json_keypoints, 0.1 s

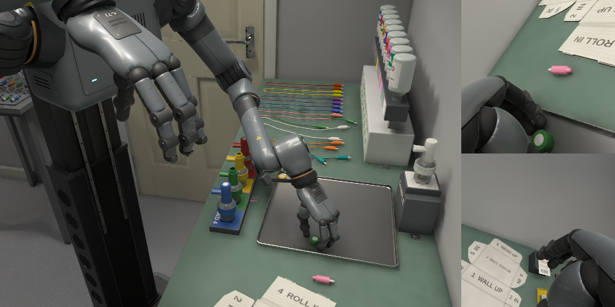R 516 -253 507, 0 0 -100, 100 0 0, 96, tips 17 -13 122, 29 106 123, 6 107 125, -18 107 121. L 550 154 21, 0 0 -100, -97 26 0, 33, tips 17 -22 124, 26 -72 125, 6 -71 125, -13 -40 67. Base. Camera 851 -529 729, -53 66 -53, 79 61 -4
{"right": {"points": [516.0, -253.3, 626.7, 458.0, -253.2, 506.7, 574.0, -253.3, 506.6], "thumb": [16.8, -12.7, 121.9], "index": [29.1, 105.9, 123.5], "middle": [5.6, 107.0, 124.6], "ring": [-18.0, 106.8, 121.1]}, "left": {"points": [550.0, 154.3, 141.1, 524.5, 161.0, 21.0, 576.0, 147.4, 21.1], "thumb": [17.1, -21.9, 124.0], "index": [25.8, -71.9, 124.9], "middle": [5.6, -71.5, 124.9], "ring": [-13.1, -40.4, 66.8]}, "base": [0.0, 0.0, 0.000]}

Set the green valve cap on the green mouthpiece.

{"right": {"points": [516.0, -253.4, 626.6, 458.0, -253.3, 506.6, 574.0, -253.4, 506.5]}, "left": {"points": [550.1, 154.3, 141.2, 530.8, 159.3, 21.1, 570.0, 148.9, 21.2], "thumb": [17.1, -28.9, 124.0], "index": [24.8, -65.9, 124.9], "middle": [5.6, -65.5, 124.9], "ring": [-13.2, -40.5, 66.9]}, "base": [0.0, 0.1, 0.000]}
